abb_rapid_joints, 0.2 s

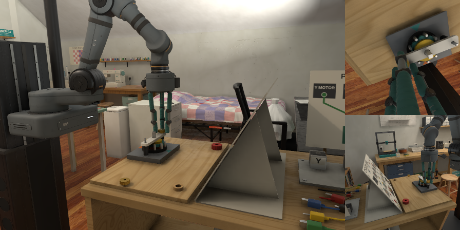R joints -20 8 12 125 -14 51 -21, 479 112 90, 0 0 -100, 35 -94 0, 33. Torso joints 729. Base. Camera 891 -716 330, -40 90 -20, 92 40 -2
MoveAbsJ [-20.3,8.1,11.7,124.9,-13.7,50.6,-21.2], vmax, fine, tool0;
g_MoveTo 33.1;
Set_torso [729.2];
Set_base [0.0,0.0,0.0];

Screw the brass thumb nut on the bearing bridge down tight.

MoveAbsJ [-15.3,0.8,11.7,125.0,-13.1,50.7,-47.6], vmax, fine, tool0;
Set_base [-0.2,0.0,0.0];
